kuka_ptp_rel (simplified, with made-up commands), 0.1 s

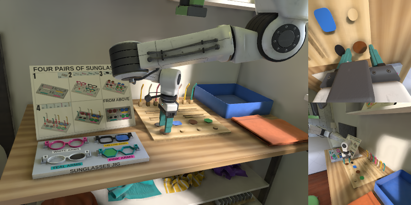R joints -80 77 114 109 -69 -73 49, 661 143 47, 0 0 -100, -99 -11 0, 56. Torso joints 462. Base. Camera -172 419 508, 90 -23 -37, -21 -97 9

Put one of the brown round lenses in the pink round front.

PTP_REL {A1 0.14, A2 -0.40, A3 0.28, A4 -0.49, A5 0.35, A6 0.26, A7 0.12}
